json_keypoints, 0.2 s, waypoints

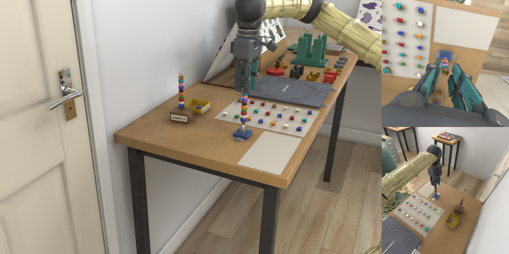R 649 -186 174, 0 0 -100, 54 84 0, 25. Base. Camera 740 942 569, 6 -90 -43, -100 -6 -1
{"arm": {"points": [648.3, -185.5, 293.5, 636.8, -204.5, 173.5, 660.8, -166.8, 173.6]}, "base": [0.0, 0.0, 0.000]}

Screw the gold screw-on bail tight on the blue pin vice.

{"arm": {"points": [647.7, -185.7, 293.2, 645.5, -207.7, 173.2, 650.9, -163.4, 173.3]}}
